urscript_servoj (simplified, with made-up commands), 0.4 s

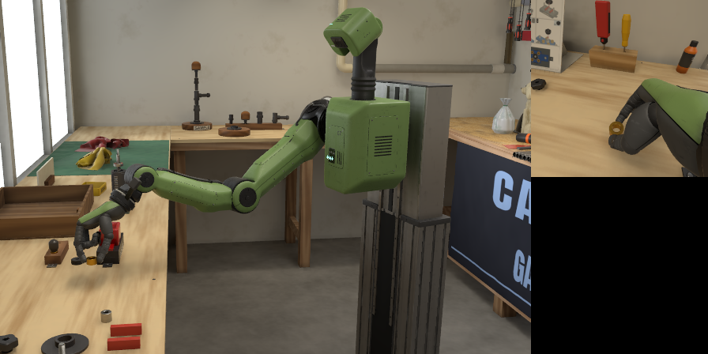R joints 52 -8 59 -66 36, 765 -36 75, 18 46 -87, 93 -37 0, 10, tips 15 29 124, 16 65 125, 7 44 67, -10 41 60. Torso joints 659. Base. Camera 982 1304 565, -43 -87 -22, -90 44 1
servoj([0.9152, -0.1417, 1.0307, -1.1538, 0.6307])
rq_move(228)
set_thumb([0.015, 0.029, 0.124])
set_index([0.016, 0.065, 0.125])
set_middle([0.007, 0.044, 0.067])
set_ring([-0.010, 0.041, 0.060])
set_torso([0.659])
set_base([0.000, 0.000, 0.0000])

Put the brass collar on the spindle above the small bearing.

servoj([0.8806, -0.0128, 1.2585, -1.3377, 0.7409])
rq_move(255)
set_thumb([0.016, 0.033, 0.123])
set_index([0.016, 0.061, 0.124])
set_middle([0.006, 0.044, 0.066])
set_ring([-0.010, 0.042, 0.058])
set_base([0.000, 0.000, -0.0003])
